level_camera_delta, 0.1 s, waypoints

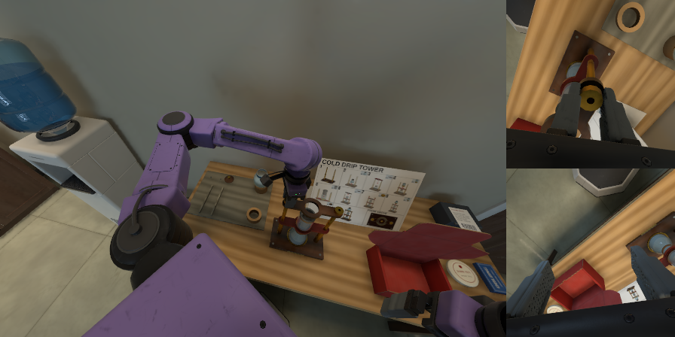R 274 379 -19, 0 100 0, -73 0 68, 94. L 119 492 302, 0 100 0, -6 0 100, 27. Base. Head 43 48. Camera 793, 0 74 67, 100 0 0

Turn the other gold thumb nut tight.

R499500500 L500500500500578500496 E498500
